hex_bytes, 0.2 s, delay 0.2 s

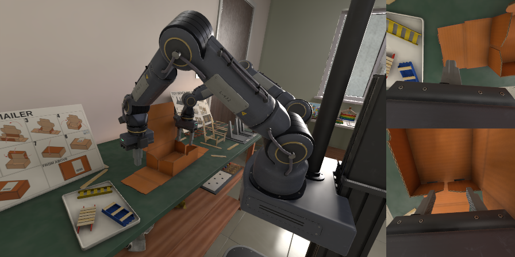R -12 379 955, -3 100 1, -86 -3 51, 64. L -178 355 644, -1 100 7, 68 -5 73, 0. Base. Camera 461, 3 30 95, 100 -9 0

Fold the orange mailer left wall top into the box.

8008008008008008006888237AF9F38037DD7A3FFB800800800
